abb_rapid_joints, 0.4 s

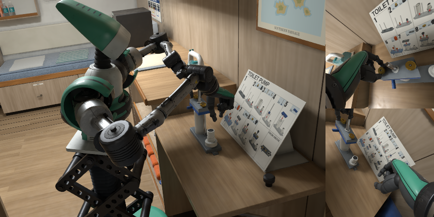R joints 95 60 -69 113 93 -70 3, 490 -142 1043, 0 -1 -100, 65 76 -1, 10, tips 15 29 124, 15 65 125, 7 43 74, -10 40 66, -22 39 59. L joints 114 56 -95 137 68 -106 116, 409 180 990, 0 -1 -100, -77 -64 0, 2, tips 3 -35 124, 27 -60 125, 7 -45 69, -10 -41 62, -21 -41 56. Torso joints 222. Base. Camera 434 -1132 1550, -13 90 -42, 99 9 -10
T_ROB_R: MoveAbsJ [95.3,60.5,-69.2,112.8,93.5,-70.5,3.1], vmax, fine, tool0;
T_ROB_R: g_MoveTo 10.2;
T_ROB_R: Set_thumb [15.0,29.0,124.3];
T_ROB_R: Set_index [15.3,65.0,125.2];
T_ROB_R: Set_middle [6.5,43.4,73.8];
T_ROB_R: Set_ring [-9.9,40.3,66.0];
T_ROB_R: Set_little [-21.7,39.0,59.4];
T_ROB_L: MoveAbsJ [113.6,55.8,-94.8,136.9,68.4,-106.3,115.8], vmax, fine, tool0;
T_ROB_L: g_MoveTo 2.4;
T_ROB_L: Set_thumb [2.6,-35.2,124.0];
T_ROB_L: Set_index [27.2,-60.1,125.4];
T_ROB_L: Set_middle [7.0,-45.1,69.0];
T_ROB_L: Set_ring [-9.7,-41.2,61.9];
T_ROB_L: Set_little [-21.0,-40.5,55.7];
Set_torso [222.3];
Set_base [0.0,0.0,0.0];

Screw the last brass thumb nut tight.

T_ROB_R: g_MoveTo 9.6;
T_ROB_R: Set_thumb [15.0,29.1,124.3];
T_ROB_R: Set_index [14.7,65.1,125.0];
T_ROB_R: Set_middle [6.5,43.5,73.9];
T_ROB_R: Set_ring [-9.9,40.4,65.5];
T_ROB_R: Set_little [-21.5,39.0,59.4];
T_ROB_L: g_MoveTo 8.0;
T_ROB_L: Set_thumb [2.3,-30.0,123.8];
T_ROB_L: Set_index [28.2,-65.0,124.7];
T_ROB_L: Set_middle [6.9,-45.1,68.3];
T_ROB_L: Set_ring [-9.8,-41.2,61.5];
T_ROB_L: Set_little [-21.0,-40.6,55.3];
